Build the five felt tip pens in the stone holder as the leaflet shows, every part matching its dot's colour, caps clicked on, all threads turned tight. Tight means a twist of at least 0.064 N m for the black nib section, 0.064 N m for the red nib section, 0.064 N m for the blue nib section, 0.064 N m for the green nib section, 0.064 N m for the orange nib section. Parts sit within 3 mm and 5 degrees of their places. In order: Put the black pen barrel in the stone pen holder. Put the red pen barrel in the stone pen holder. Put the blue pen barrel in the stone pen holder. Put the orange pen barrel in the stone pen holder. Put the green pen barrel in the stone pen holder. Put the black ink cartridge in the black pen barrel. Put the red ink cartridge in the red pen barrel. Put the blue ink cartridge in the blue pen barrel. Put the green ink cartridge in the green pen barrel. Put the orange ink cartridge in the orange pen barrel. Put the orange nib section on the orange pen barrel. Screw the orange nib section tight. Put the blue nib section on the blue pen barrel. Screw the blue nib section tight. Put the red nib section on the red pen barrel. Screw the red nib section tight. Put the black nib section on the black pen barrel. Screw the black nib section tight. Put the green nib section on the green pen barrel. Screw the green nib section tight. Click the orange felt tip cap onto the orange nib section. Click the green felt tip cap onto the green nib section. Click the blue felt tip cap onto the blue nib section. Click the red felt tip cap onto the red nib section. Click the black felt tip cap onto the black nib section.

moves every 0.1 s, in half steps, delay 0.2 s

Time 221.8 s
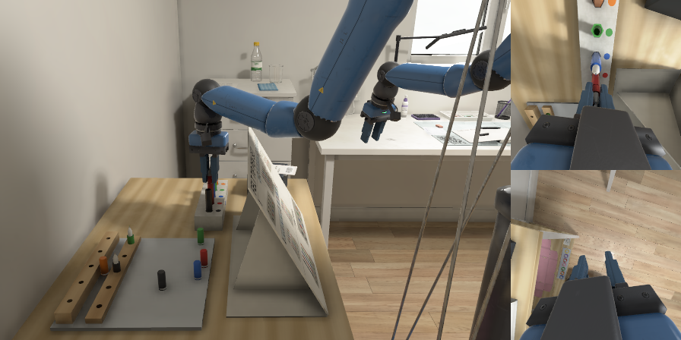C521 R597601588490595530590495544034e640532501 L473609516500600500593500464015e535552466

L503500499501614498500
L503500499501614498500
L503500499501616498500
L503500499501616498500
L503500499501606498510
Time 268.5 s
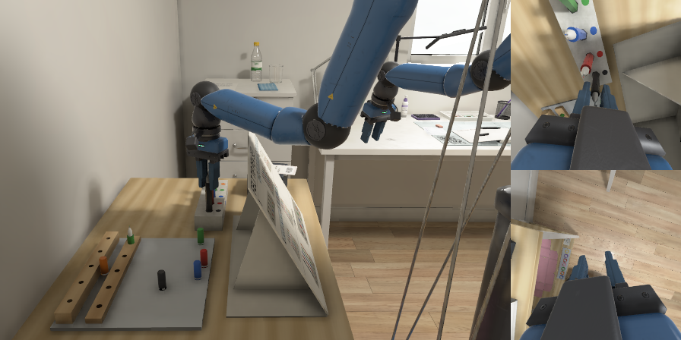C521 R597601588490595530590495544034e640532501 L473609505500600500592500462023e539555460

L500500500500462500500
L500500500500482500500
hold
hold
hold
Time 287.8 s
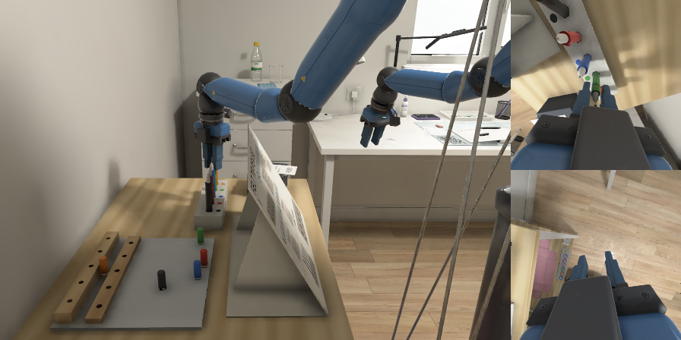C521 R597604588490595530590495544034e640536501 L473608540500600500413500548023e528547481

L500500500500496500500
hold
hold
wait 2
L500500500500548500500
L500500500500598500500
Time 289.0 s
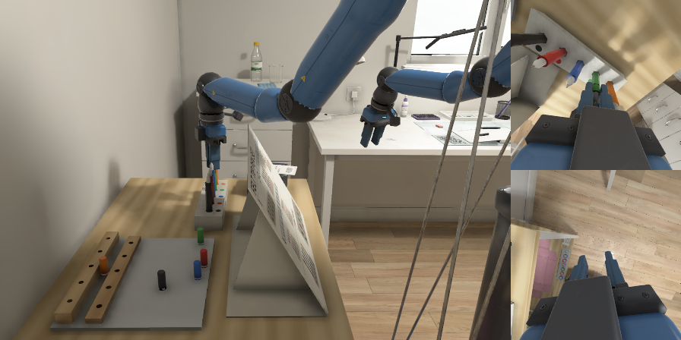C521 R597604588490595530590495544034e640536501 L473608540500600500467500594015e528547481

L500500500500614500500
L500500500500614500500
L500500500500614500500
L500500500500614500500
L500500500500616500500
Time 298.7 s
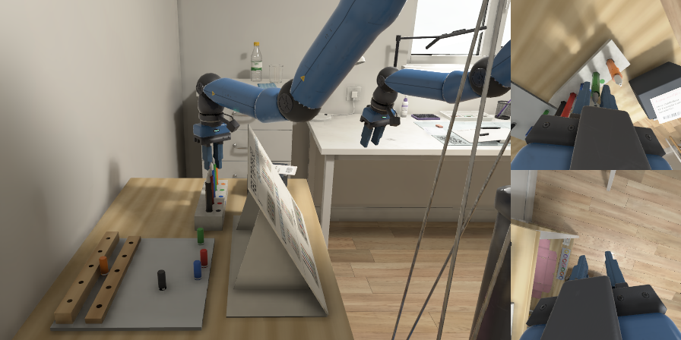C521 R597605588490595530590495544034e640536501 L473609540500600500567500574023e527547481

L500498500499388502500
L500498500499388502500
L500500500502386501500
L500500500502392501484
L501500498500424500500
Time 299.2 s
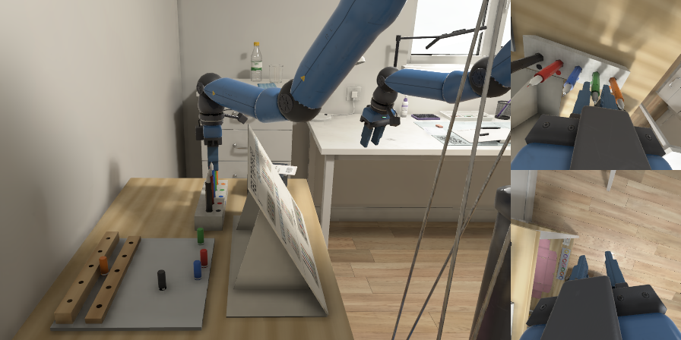C521 R597605588490595530590495544034e640536501 L473609540500600499475500597023e527547481

L501498498500460500500
L500498500500484500500
hold
hold
L500500500500500500500
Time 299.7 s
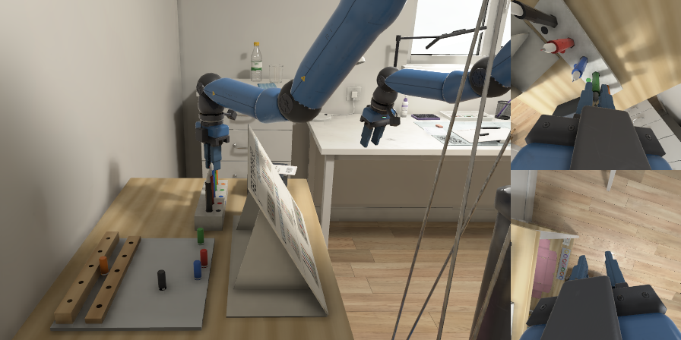C521 R597604588490595530590495544034e640536501 L473609540500600500432500573015e528547481

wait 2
L500500500500544500500
L500500500500590500500
L500500500500604500500
L500500500500604500500
L500500500500604500500
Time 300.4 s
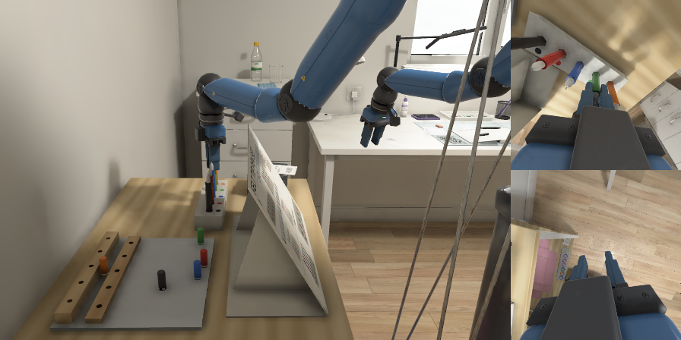C521 R597604588490595530590495544034e640536501 L473609540500600500479500598015e528547481

L500500500500606500500
L500500500500606500500
L500500500500606500500
L500500500500604500500
L500500500500604500500
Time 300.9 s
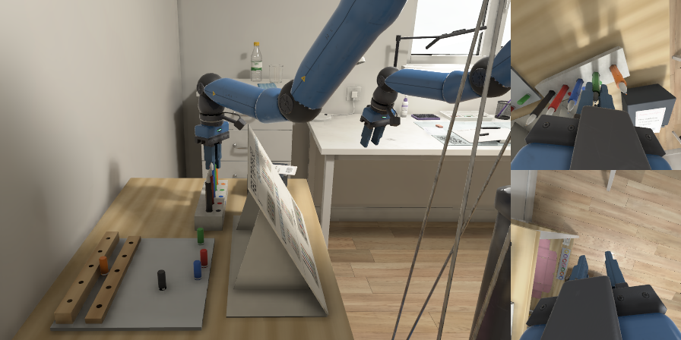C521 R597604588490595530590495544034e640536501 L473609540499600500572500570015e528547481

L500500500500606500500
L500500500500606500500
L500500500500606500500
L500500500500606500500
L500500500500604500500
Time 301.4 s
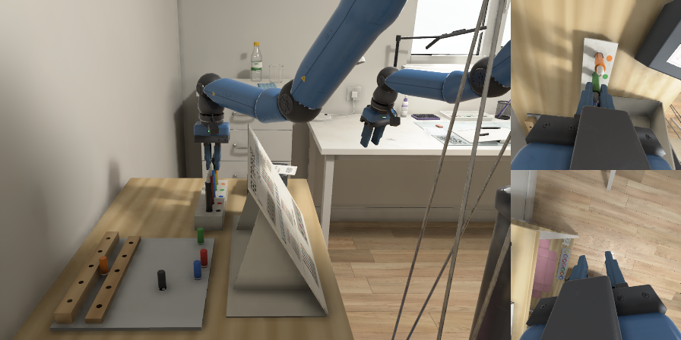C521 R597604588490595530590495544034e640536501 L473609540500600500597500476015e527547481

L500500500500604500500
L500500500500604500500
L500500500500606500500
L500500500500606500500
L500500500500606500500
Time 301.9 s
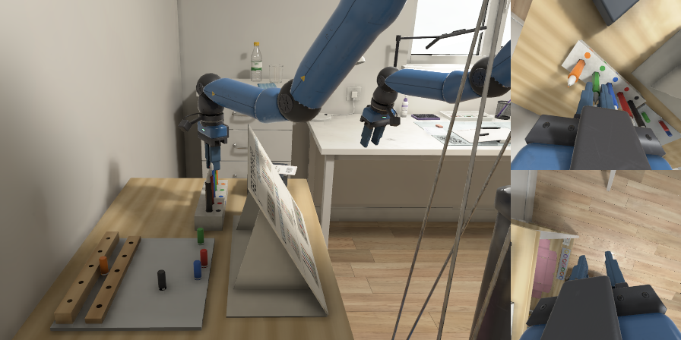C521 R597604588490595530590495544034e640536501 L473609540500600500541500409015e527547481

L500500500500606500500
L500500500500598500500
L500500500500562500500
hold
L500500500502504501500
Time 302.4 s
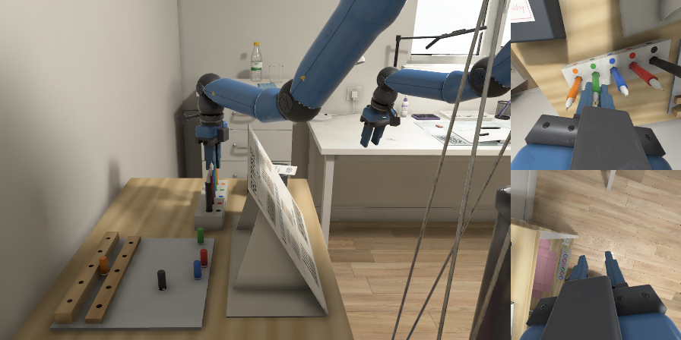C521 R597604588490595530590495544034e640536501 L473609540500600499451500413015e527547481

hold
hold
L500500500500502500511
hold
L500500500500500500500
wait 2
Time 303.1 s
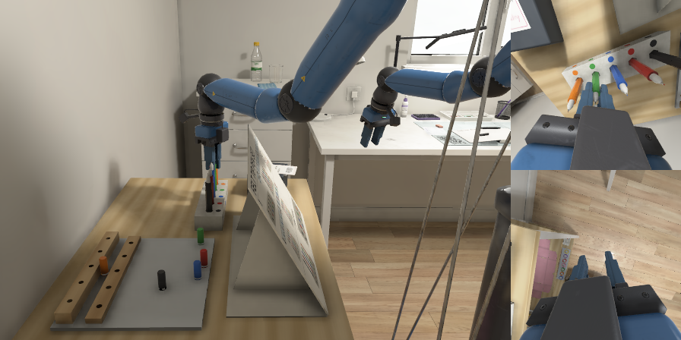C521 R597604588490595530590495544034e640536501 L473609540500600500448500415018e528547481

hold
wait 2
L501482498500500500510
L501462498
L500454500
L500454500
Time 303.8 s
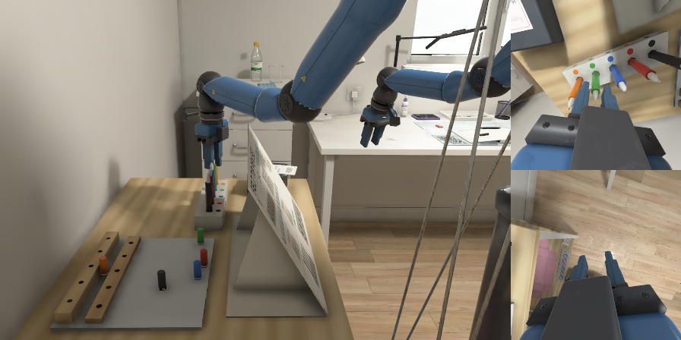C521 R597605588490595530590495544034e640536501 L473605540500600500447500415026e528547481

L497458496498496499500
L492468489499488497500
L482482478497470496500
L473494464496454496500
L467504454495444493500
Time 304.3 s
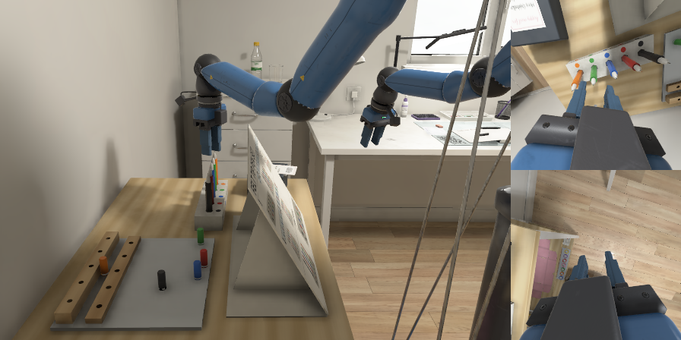C521 R597605588490595530590495544034e640536501 L471595537501600499458500409036e526546481

L465510449493440492500
L465514449492438494500
L463514448493438496500
L464514446493438496500
L465514445493438496500
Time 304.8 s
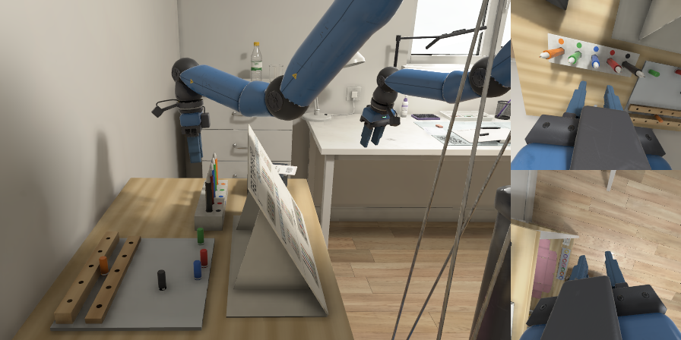C521 R597604588490595530590495544034e640536501 L462598525508600496508495400036e520545478

L465514445492438498500
L465514445494438499500
L463514444494438499500
L464512442493438501500
L466512443493436501500
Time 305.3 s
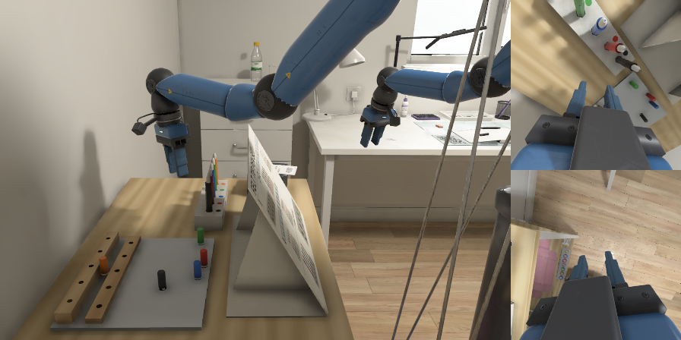C521 R597605588490595530590495544034e640536501 L451603508514599496567488427036e513543471

L467516441493436501500
L467516441495438502500
L468514439495438502500
L469514437492438503500
L471514438492438503500
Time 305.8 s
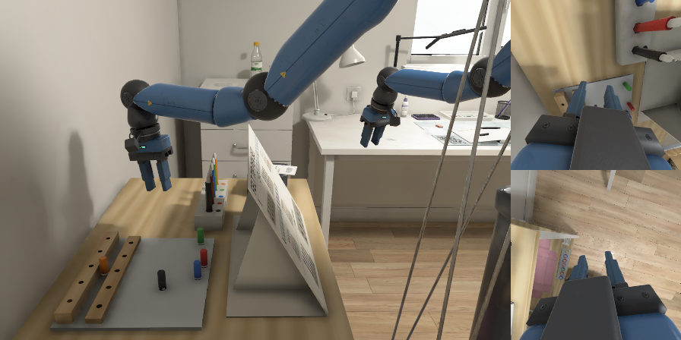C521 R597605588490595530590495544034e640536501 L442607492515599499597486480036e508542464

L472514439494438504500
L474514440494438504500
L477516439494438504500
L477514439493438505500
L478512442493438505500
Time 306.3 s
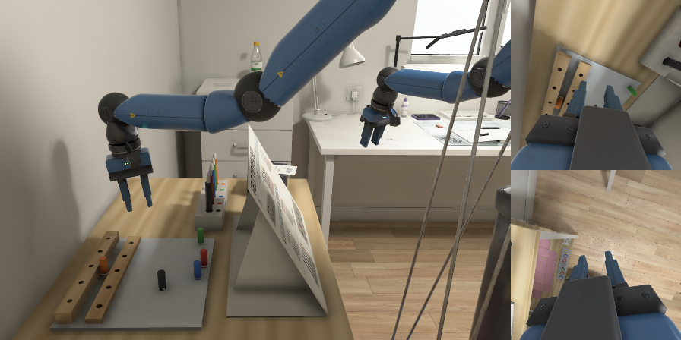C521 R597604588490595530590495544034e640536501 L434611475512599501591489539036e504540456

L479510445494438504500
L479510443496438504500
L479510443495438506500
L482510446495438506500
L482510446495438506500
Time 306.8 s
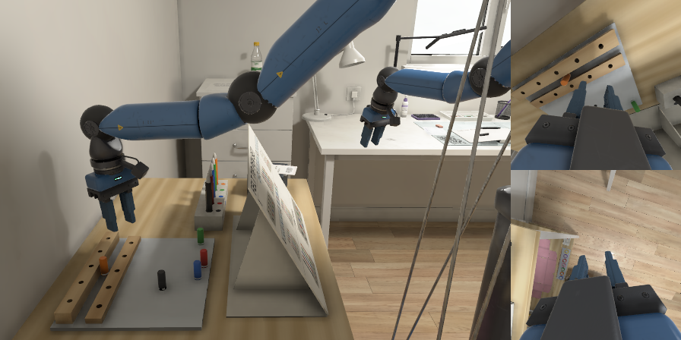C521 R597604588490595530590495544034e640536501 L428615459507600501553495585036e502539449

L483514449496440507500
L485518454496446507500
L488520465497460505500
L493520479498476504500
L497512492499490502500
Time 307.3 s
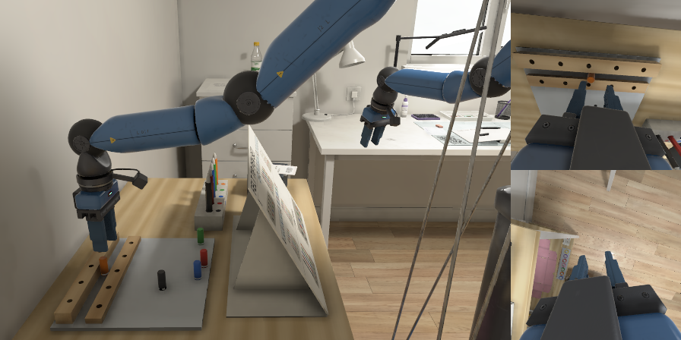C521 R597604588490595530590495544034e640536501 L424619446501600500503500600036e500538444

hold
hold
L500498500500500500500
hold
L500502500
L501514498
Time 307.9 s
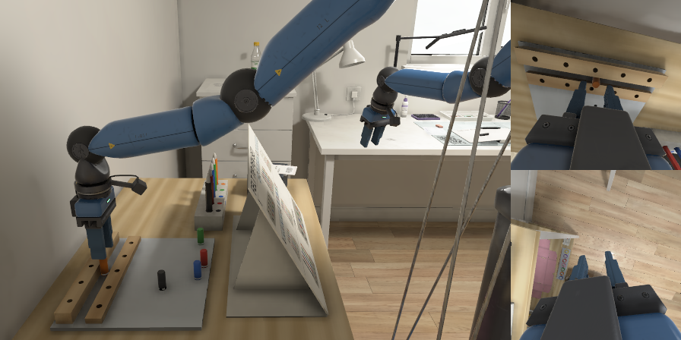C521 R597605588490595530590495544034e640536501 L423620445500600499499501600036e499537444

L501524498
L498528499
L498524499502500501500
L500514500
hold
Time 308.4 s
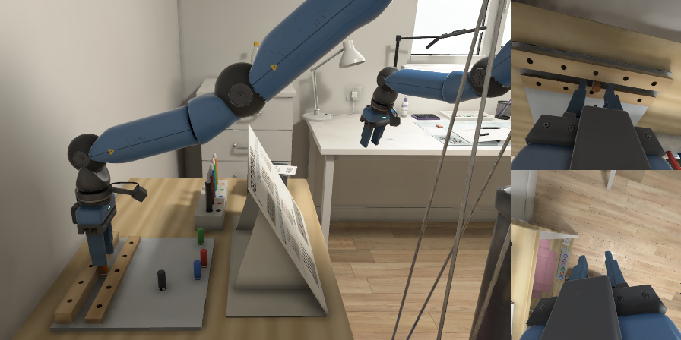C521 R597604588490595530590495544034e640536501 L423625445500600500499500600036e496534444

hold
L500498500500500500464
hold
hold
hold
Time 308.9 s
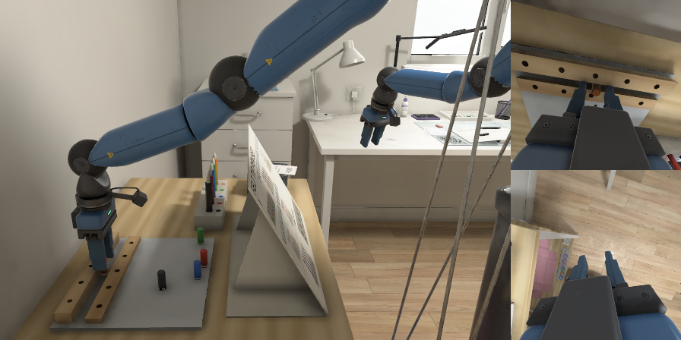C521 R597604588490595530590495544034e640536501 L423627445500600500499500600036e494532443

hold
hold
hold
hold
hold
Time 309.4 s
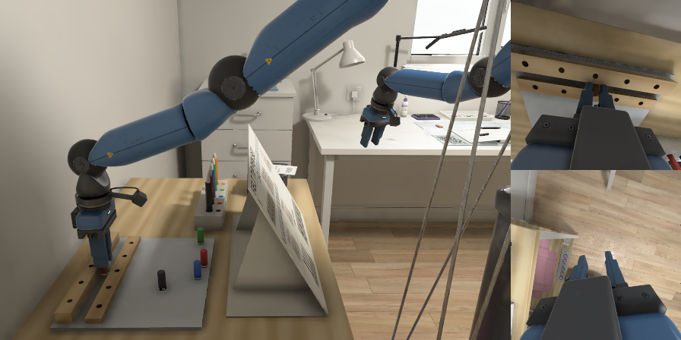C521 R597604588490595530590495544034e640536501 L423627445500600500499500600015e494532443

hold
L500480500
L502462501
L504458506
L504460518498500499500
L509468545497500496500
L514476574498500495500
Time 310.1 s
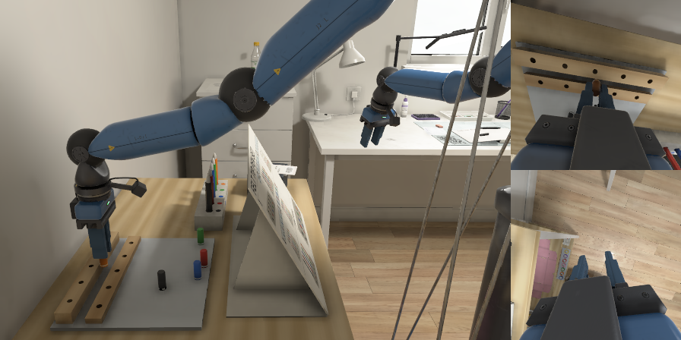C521 R597604588490595530590495544034e640536501 L423621445500600500499500600015e499537444

L519482592496500494500
L522484603496500494500
L526482605498500495500
L527480603
L529480602499500497500
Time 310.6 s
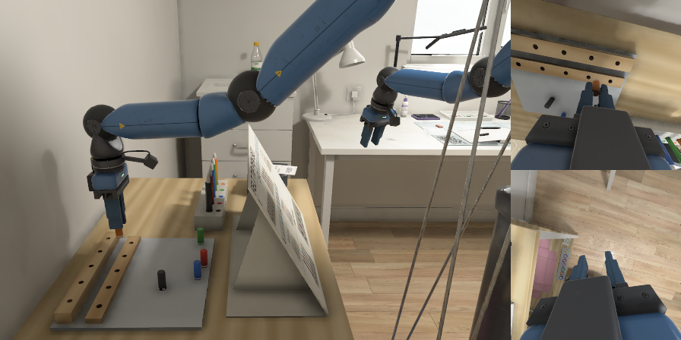C521 R597605588491595530590495543034e640536501 L428613469505600497499503600015e502539456

L535478600
L537476599501502498500
L540476598
L541472597
L546472595503502499500
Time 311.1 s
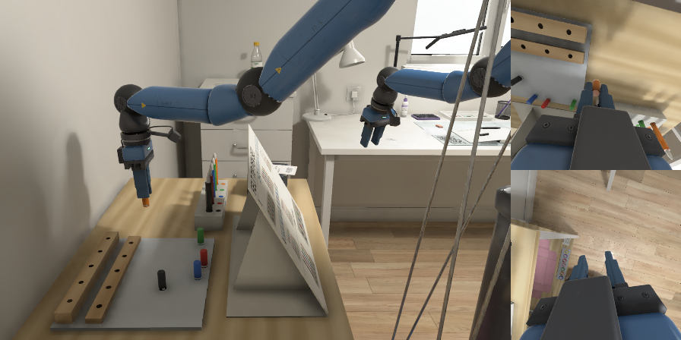C521 R597604588490595530590495543034e640536501 L437607497506600496499504600015e507539469

L550472592
L553470591
L554468589502500501500
L555466586503500504500
L559464583503500504500
